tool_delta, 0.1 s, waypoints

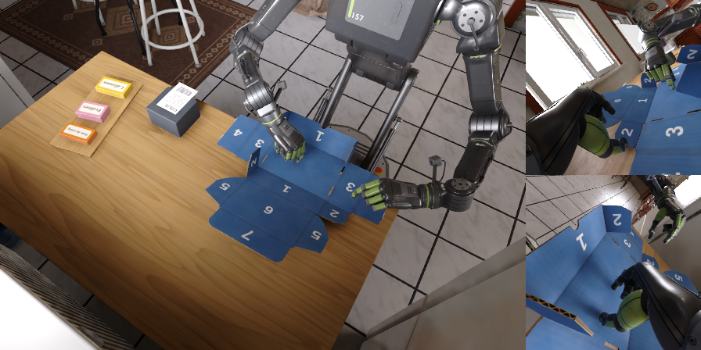R 78 900 619, -5 100 -9, 86 0 -51, 29, tips 15 16 125, 15 77 126, 6 43 74, -10 40 66, -21 40 59. L 264 839 437, -66 75 5, 74 67 -4, 30, tips 15 -16 125, 15 -78 126, 6 -44 75, -10 -40 66, -21 -39 60. Base. Camera 918, 0 85 52, 100 0 0

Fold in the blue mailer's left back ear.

R502500515501501500502t499503500i501508500m500500498r499500499l500500500 L444501541506500501501t500500500i500500500m500500500r500500500l500500500 B500500500
